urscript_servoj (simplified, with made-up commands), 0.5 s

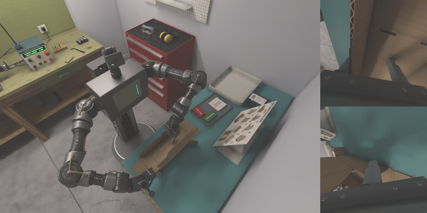R joints 88 46 -103 93 -35 23 -37, 586 -178 47, 11 73 -68, 8 -69 -72, 0. L joints 98 20 -110 111 -53 6 91, 449 54 20, -8 -32 -95, 100 -1 -8, 71. Torso joints 659. Base. Camera 823 -353 1098, -45 42 -79, 71 70 -3
right: servoj([1.5276, 0.8027, -1.7922, 1.6155, -0.6042, 0.4021, -0.6524])
right: rq_move(255)
left: servoj([1.7129, 0.3517, -1.9235, 1.9433, -0.9179, 0.0973, 1.5914])
left: rq_move(90)
set_torso([0.659])
set_base([0.000, 0.000, 0.0000])

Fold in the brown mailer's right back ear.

right: servoj([1.6291, 0.7757, -1.8444, 2.0684, -0.7302, -0.2053, -0.4436])
left: servoj([1.6945, 0.3481, -1.9341, 1.9156, -0.9152, 0.1148, 1.5728])
left: rq_move(88)
set_torso([0.660])
set_base([0.000, 0.000, 0.0001])
